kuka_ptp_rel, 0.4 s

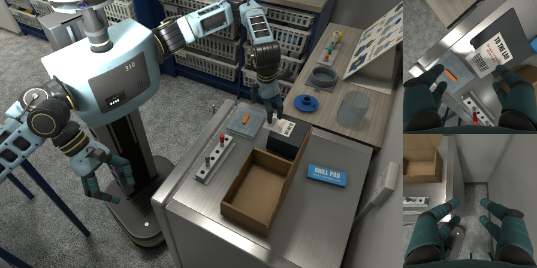R joints 69 67 -34 135 -97 97 -45, 429 -218 245, 56 15 -82, 26 -97 0, 35, tips 19 -25 131, 19 26 131, -19 26 131, -19 -26 131. L joints 125 70 -118 113 -84 91 19, 441 333 130, 6 10 -99, 93 -36 3, 89, tips 18 53 131, 19 -53 131, -19 -52 131, -19 53 131. Torso joints 647. Base. Camera 839 -294 855, -50 41 -76, 68 73 -5

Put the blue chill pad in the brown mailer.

R: PTP_REL {A1 -0.04, A2 -0.02, A3 -0.04, A4 -0.09, A5 -0.06, A6 -0.04, A7 -0.08}
R: GRIP(35.5)
L: PTP_REL {A1 -0.05, A2 -0.11, A3 -0.01, A4 -0.11, A5 0.02, A6 -0.04, A7 -0.02}
L: GRIP(89.4)
SET_base({forward -24.1, left 45.2, turn_left -12.80})
